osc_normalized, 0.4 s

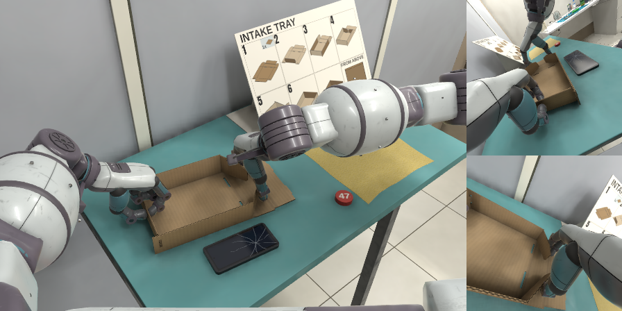R 676 -32 29, 1 0 -100, 92 -40 1, 77, tips 6 10 151, 30 109 155, 6 106 155. L 747 200 24, -5 -11 -99, 11 99 -11, 0, tips 23 -51 132, 28 -69 135, 9 -57 78. Base. Camera 164 459 710, 58 -50 -65, -66 -75 -1

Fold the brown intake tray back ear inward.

[0.070, 0.231, 0.000, 0.004, 0.006, -0.159, -0.29, 0.000, 0.000, 0.000, 0.000, 0.000, 0.000, 0.000, 0.000, 0.000, 0.000, 0.000, 0.000, 0.000, 0.000, 0.000, 0.99, 0.000, 0.000, 0.000, 0.000, 0.000, 0.000, 0.000, 0.000, 0.000, 0.000, 0.000, 0.000]
